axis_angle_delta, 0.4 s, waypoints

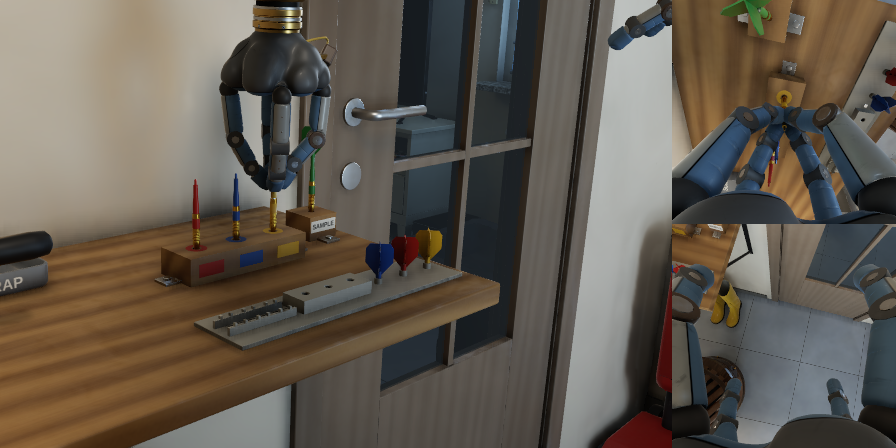R 591 -310 250, 56 31 -77, -5 -91 -41, 195, tips 0 -110 179, 109 0 179, 0 109 179, -109 0 179. L 761 178 107, 0 0 -100, -24 -97 0, 0, tips 0 10 178, 9 0 179, 0 -9 178, -10 0 179. Base. Camera -262 566 363, 87 -41 -28, -41 -91 4

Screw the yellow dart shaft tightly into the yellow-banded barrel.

right position: 0.0 0.0 0.0; thumb: 0.0 0.0 0.0; middle: 0.0 0.0 0.0
left position: -0.1 0.0 -0.2; rotation: 0.00 0.00 -1.00 46.7; thumb: 0.0 -1.8 -1.3; index: -2.9 0.0 -2.1; middle: 0.0 2.7 -1.9; ring: 2.9 0.0 -2.1
base: 0.0 0.1 0.0
